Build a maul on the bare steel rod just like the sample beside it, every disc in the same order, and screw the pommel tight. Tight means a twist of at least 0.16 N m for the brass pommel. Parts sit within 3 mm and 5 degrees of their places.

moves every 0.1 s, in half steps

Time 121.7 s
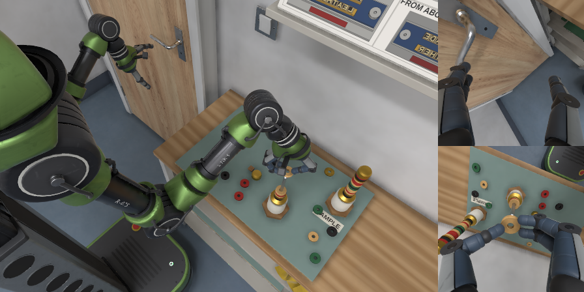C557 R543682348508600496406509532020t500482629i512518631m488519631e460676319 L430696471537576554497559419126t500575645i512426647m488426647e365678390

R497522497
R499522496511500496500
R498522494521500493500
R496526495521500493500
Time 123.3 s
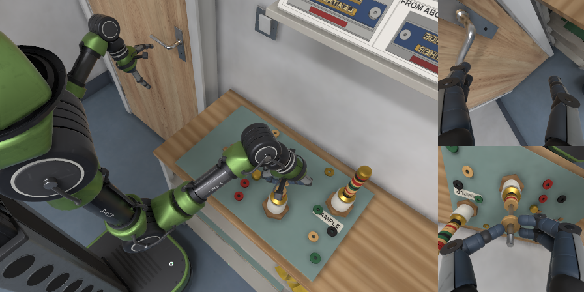C557 R543694348510598520405503532020t500482628i512518631m488519631e450678311 L430696470537576554497559419126t500575645i512426647m488426647e365678390

R497534497527498499500
R497534497525498498500
R497534497523498498500
R499540496525498498500
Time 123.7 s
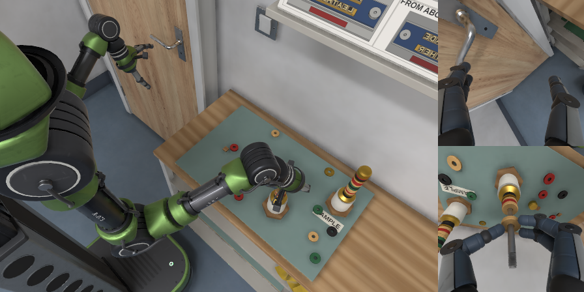C557 R543700348510593535405499530020t500482628i512519631m488519631e444678308 L430696471537576554497559419126t500575645i512426647m488426647e365678390

R499542496527498497500
R497542497522498496500
R497532499t500507496i500492496m500494497
R497520499t500502499i500497499m500498499
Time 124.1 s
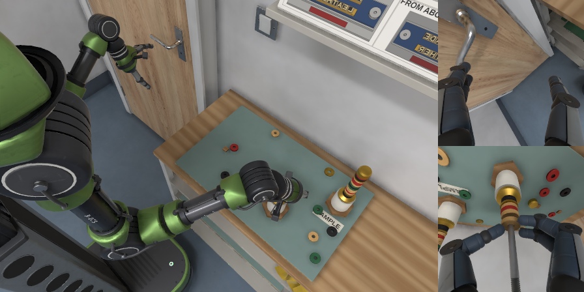C557 R543706348511588545404497529020t500482628i512518631m488519631e439679307 L430696471537576554497559419126t500575645i512426647m488426647e365678390

Rt500499500i500501500m500501500
Rt500498500i500503500m500503500
Rt500497500i500504500m500504500
Rt500495500i500505500m500505500
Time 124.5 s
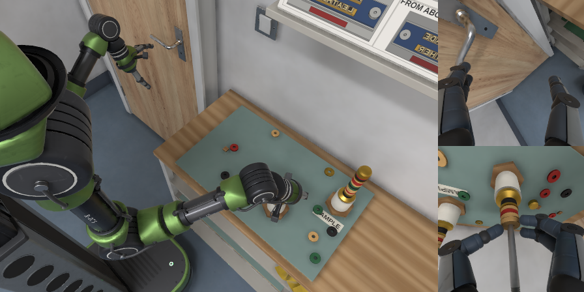C557 R543707348511588546404497529025t500480628i512521631m488521631e439679306 L430696471537576554497559419126t500575645i512426647m488426647e365678390

R499498498500500500500t500493501i500506500m500506500
Rm500504499
hold
R496496495500502500500i500501500
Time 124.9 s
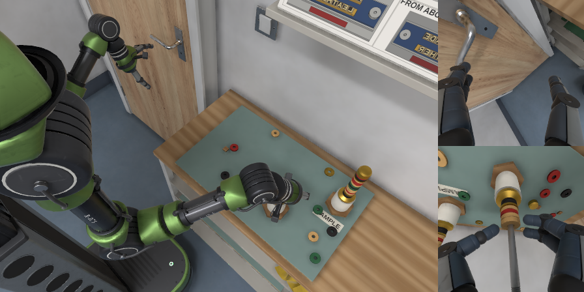C557 R543707348511588546404497529035t500474629i512526631m488526631e439679306 L430696471537576554497559419126t500575645i512426647m488426647e365678390

R493488487500504500500t500499501
R489486474501512502500
R484486461499522503500
R481496452499532504500
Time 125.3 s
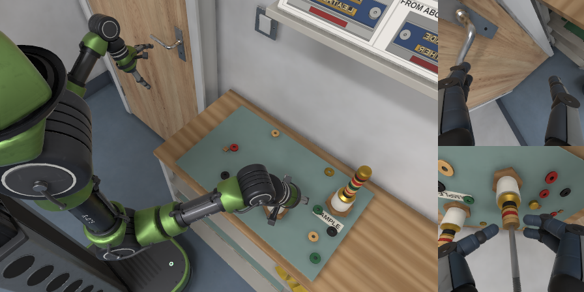C557 R541705344514589545407496536036t500473630i512526631m488526631e437679306 L430696471537576554497559419126t500575645i512426647m488426647e365678390

R483502447499542504500
R488510447500546506500
R493514450500550506500
R498518454500550506500
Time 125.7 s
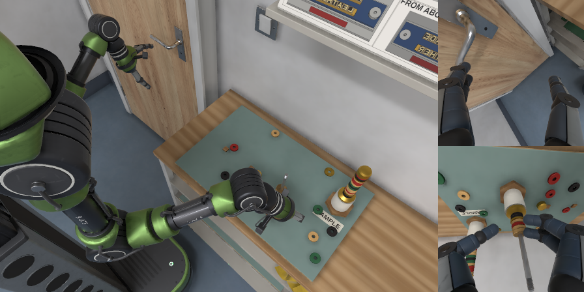C557 R540706336521589541418493556036t500473630i512526631m488526631e433678305 L430696471537576554497559419126t500575645i512426647m488426647e365678390

R504520458500550506500
R510520462500550506500
R518522466500550506500
R523522470500550506500
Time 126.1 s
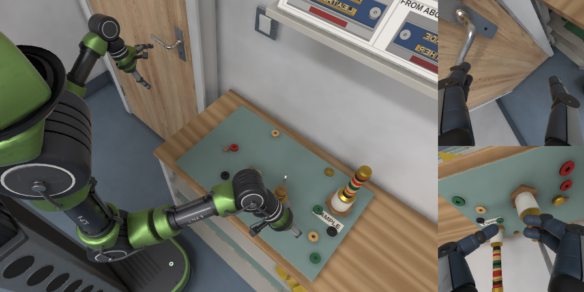C557 R541710330528590534437490577036t500473630i512526631m488526631e433678305 L430696471537576554497559419126t500575645i512426647m488426647e365678390

R529522473500550506500
R532522476500550506500
R532522478502552506500
R536524481502552506500
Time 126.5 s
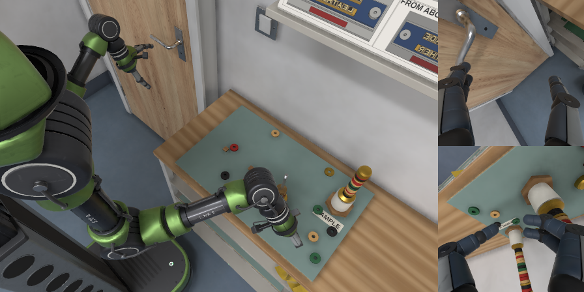C557 R548714325534591525466487593036t500473630i512526631m488526631e439679307 L430696471537576554497559419126t500575645i512426647m488426647e365678390

R538524482502550506500
R541526483503550508500
R541526485503550508500
R541526485505550507500
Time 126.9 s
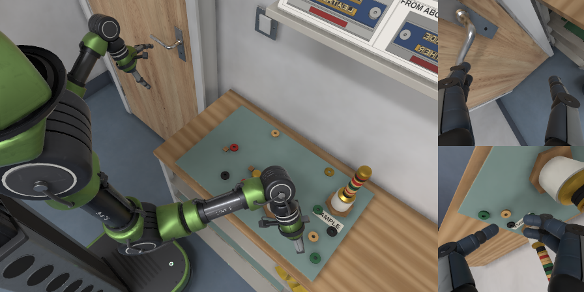C557 R555719322537592516494485599036t500473630i512526631m488526631e449678309 L430696471537576554497559419126t500575645i512426647m488426647e365678390

R542526487504550505500
R542526487504550505500
R540526488504550505500
R538528488504550505500
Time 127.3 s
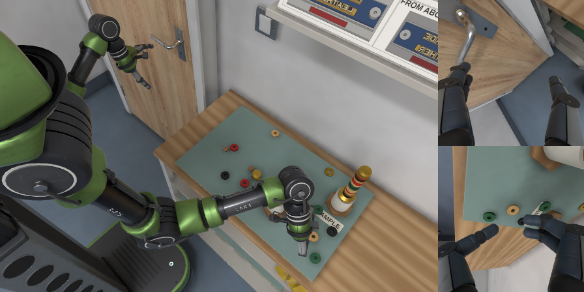C557 R561723321537592509520483597036t500473630i512526631m488526631e460676312 L430696471537576554497559419126t500575645i512426647m488426647e365678390

R538526488506550504500
R537526491506550504500
R537524491506550504500
R533524490506550504500
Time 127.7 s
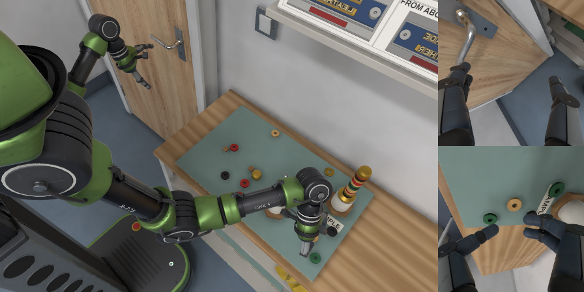C557 R568728319536593500550481585036t500473630i512526631m488526631e471673314 L430696471537576554497559419126t500575645i512426647m488426647e365678390

R531520491506550504500
R529518492506550504500
R527516493506550504500
R524514491506550504500
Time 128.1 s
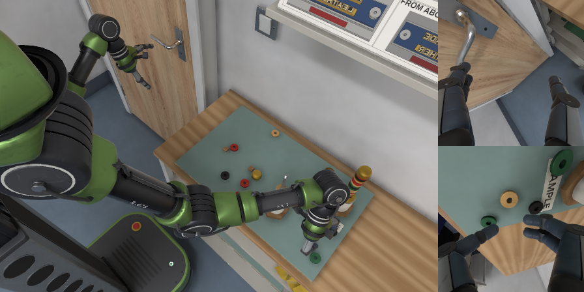C557 R573732317533594493572480566036t500473630i512526631m488526631e482668315 L430696470537576554497559419126t500575645i512426647m488426647e365678390

R521512493506550506500
R519508493508550506500
R517506494508548506500
R513504495508548504500
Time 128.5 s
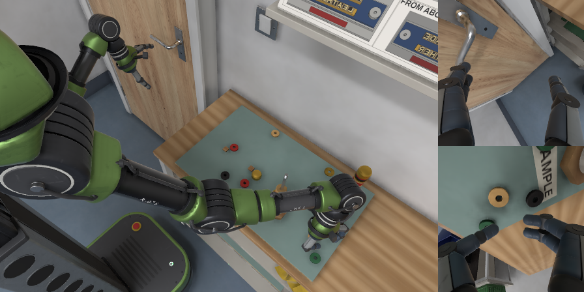C557 R577734316527595488588480542036t500473630i512526631m488526631e492662316 L430696470537576554497559419126t500575645i512426647m488426647e365678390

R511502496508550504500
R509500495508550504500
R508498497508550504500
R506498498510550505500
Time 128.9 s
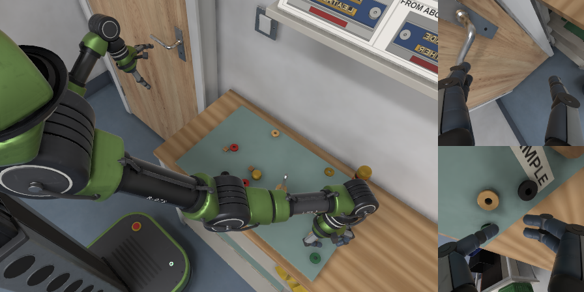C557 R579735316521597485597481515036t500473630i512526631m488526631e500657315 L430696470537576554497559419126t500575645i512426647m488426647e365678390

R504496501510550505500
R502494499510550503500
R501492502510548503500
R499492503510548503500
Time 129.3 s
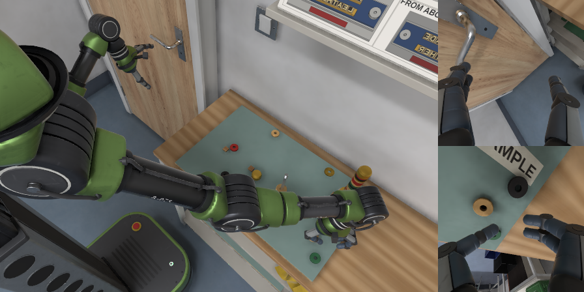C557 R579734316516598485598483489036t500473630i512526631m488526631e505652313 L430696470537576554497559419126t500575645i512426647m488426647e365678390

R499492504510550503500
R498490507510550503500
R497490510510550503500
R496490512509550501500
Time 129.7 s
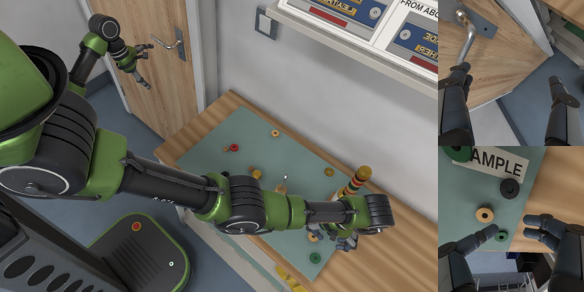C557 R579733317509599486590486458036t500473630i512526631m488526631e507650312 L430696470537576554497559419126t500575645i512426647m488426647e365678390

R494490513509550501500
R493490515509550501500
R493490517509548501500
R492490520509548501500
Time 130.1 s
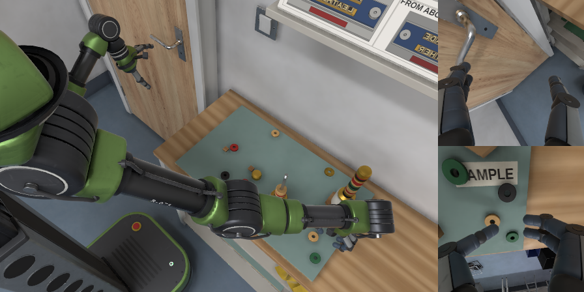C557 R579732320504599489574489434036t500473630i512526631m488526631e506652310 L430696470537576554497559419126t500575645i512426647m488426647e365678390

R493488522509550501500
R494488524509550501500
R492490526509550501500
R495488527508550499500
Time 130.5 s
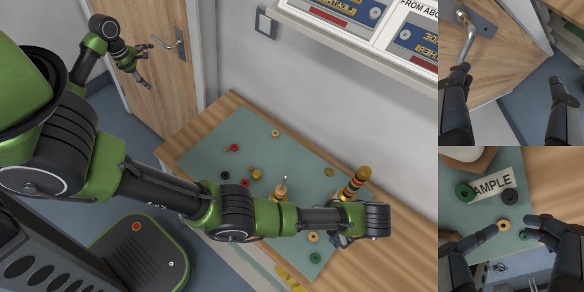C557 R578730324501600493553493415036t500473630i512526631m488526631e502655309 L430696470537576554497559419126t500575645i512426647m488426647e365678390

R493490528508550499500
R494488532508550499500
R494490532508550499500
R496490529506542500500
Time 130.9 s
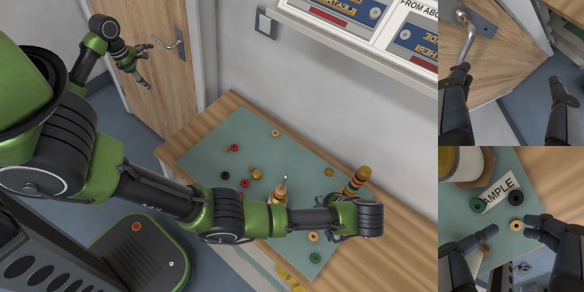C557 R577729329499600497526497404036t500473630i512526631m488526631e497659309 L430696470537576554497559419126t500575645i512426647m488426647e365678390

hold
hold
hold
hold
R498494511504516499500
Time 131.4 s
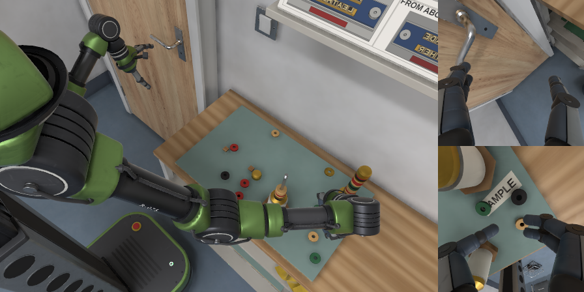C557 R577729331499600498519499402036t500473630i512526631m488526631e495661309 L430696470537576554497559419126t500575645i512426647m488426647e365678390

R498492524504532499500
R498490537506546498500
R500490540506550498500
R500492542506550498500
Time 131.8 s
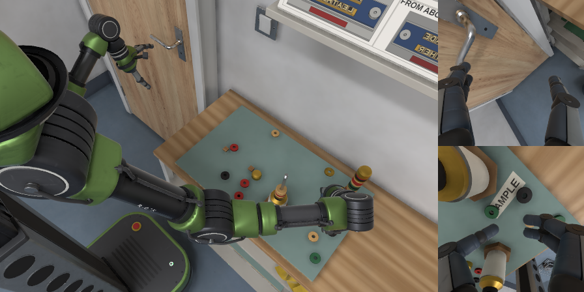C557 R577728335500600501498501400036t500473630i512526631m488526631e491663311 L430696470537576554497559419126t500575645i512426647m488426647e365678390

R500494542506550498500
R500498542506548498500
R501502540506544498500
R501510532503534497500
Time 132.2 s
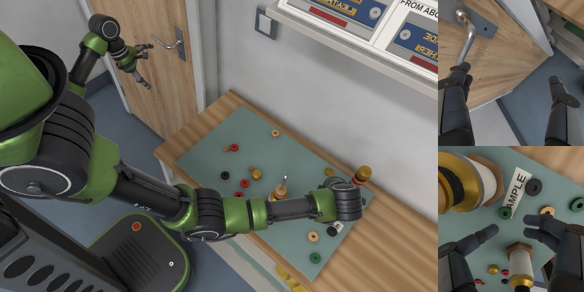C557 R578728342501600504470504405036t500473630i512526631m488526631e486666312 L430696470537576554497559419126t500575645i512426647m488426647e365678390

R502516523501524497500
R500520511501514497500
R498518505
R498512501
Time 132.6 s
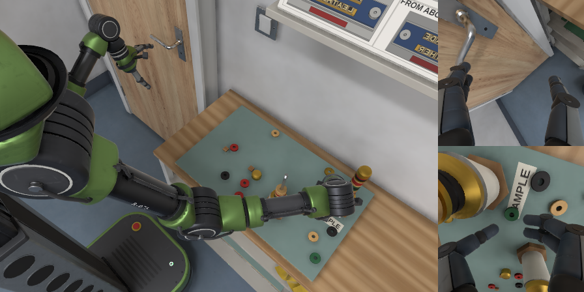C557 R578731345502600505460505408036t500473630i512526631m488526631e485667313 L430696471537576554497559419126t500575645i512426647m488426647e365678390

R498508501500500500500
hold
hold
hold
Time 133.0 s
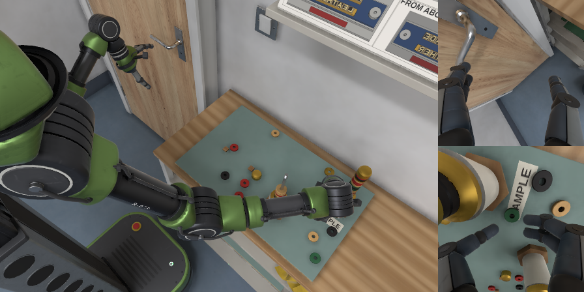C557 R578732345502600505460505408036t500473630i512526631m488526631e485667314 L430696471537576554497559419126t500575645i512426647m488426647e365678390

hold
hold
R496514499
R496530499
R496542499
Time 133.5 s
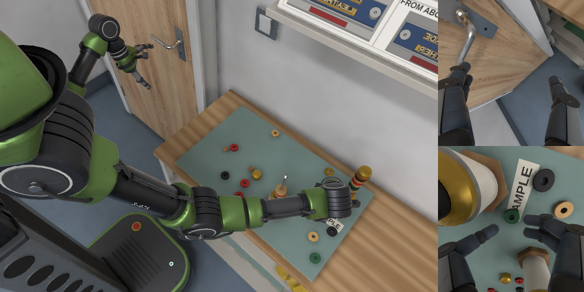C557 R578735345502600505460505409036t500473630i512526631m488526631e485667314 L430696470537576554497559419126t500575645i512426647m488426647e365678390

R497544499t500504500i500495500m500496500
R497536499t500505500m500495500
R497528499t500505500i500495500m500495500
R498516501t500505500i500495500m500495500
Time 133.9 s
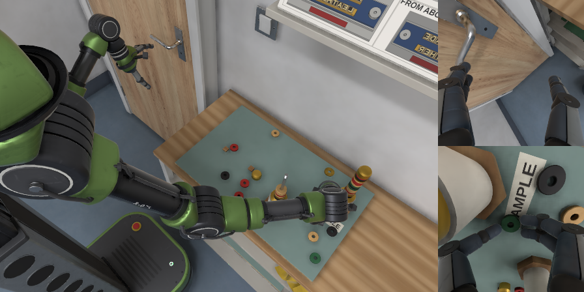C557 R578741345502600504460505408028t500477630i512522631m488522630e486666314 L430696470537576554497559419126t500575645i512426647m488426647e365678390

Rt500505500i500495500m500495500
Rt500503500i500495500m500495500
Rt500501500i500499500m500499500
Rt500504498i500497498m500497499
hold
